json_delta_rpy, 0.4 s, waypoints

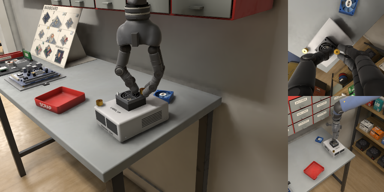R 655 -593 876, 1 1 -100, 20 -98 0, 12, tips 0 -20 178, 15 14 179, -15 15 179. Base. Camera 96 -845 1140, 83 36 -43, 38 -92 -5

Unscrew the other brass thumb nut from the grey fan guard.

{"arm": {"position": {"x": 2.6, "y": -1.1, "z": 0.0}, "rotation": {"roll": 0.1, "pitch": 0.4, "yaw": -44.6}, "grip": 0.16, "thumb": {"thumb_x": 0.0, "thumb_y": -4.9, "thumb_z": -1.0}, "index": {"index_x": 0.0, "index_y": 8.1, "index_z": -0.9}, "middle": {"middle_x": 0.0, "middle_y": 7.8, "middle_z": -1.0}}, "base": {"forward": 0.1, "left": 0.2, "turn_left": 0.0}}
